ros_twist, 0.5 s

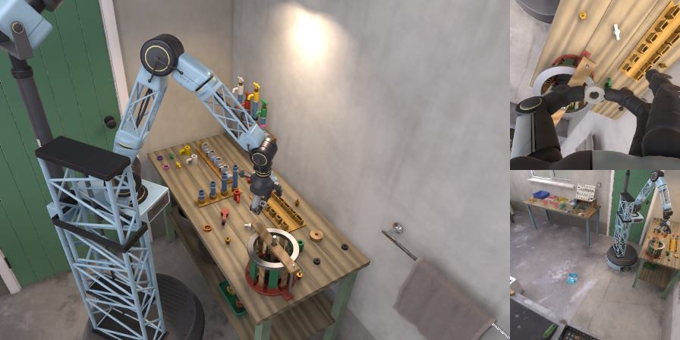R 258 -507 288, 11 0 -99, 99 -8 11, 27, tips 0 -27 157, 30 95 176, 0 23 159, -30 95 176. Base. Camera -801 -874 1291, 75 29 -59, 39 -92 5

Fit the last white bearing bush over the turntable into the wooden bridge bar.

twist: {linear: {x: -0.140, y: -0.147, z: 0.014}, angular: {x: -0.01, y: 0.00, z: -0.01}}
gripper: {position: 0.012}
thumb: {thumb_x: 0.000, thumb_y: 0.000, thumb_z: 0.000}
index: {index_x: 0.000, index_y: 0.000, index_z: 0.000}
middle: {middle_x: 0.000, middle_y: 0.000, middle_z: 0.000}
ring: {ring_x: 0.000, ring_y: 0.000, ring_z: 0.000}
cmd_vel: {linear: {x: 0.000, y: 0.000}, angular: {z: 0.000}}
